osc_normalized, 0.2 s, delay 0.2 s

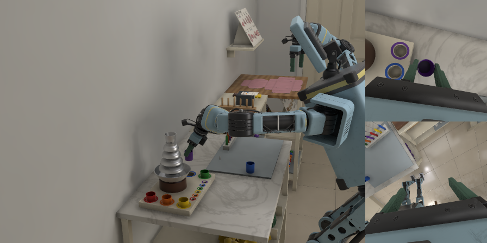R 387 -302 1196, 0 1 -100, 0 -100 -1, 110. L 647 353 894, 48 11 -87, 25 -97 1, 39. Base. Camera -383 1779 1676, 56 -76 -34, -81 -58 -4

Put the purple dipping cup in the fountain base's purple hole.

[0.000, 0.000, 0.000, 0.000, 0.000, 0.000, -1.00, 0.028, 0.184, 0.004, 0.009, 0.006, 0.210, 0.39, 0.000, 0.000, 0.000]
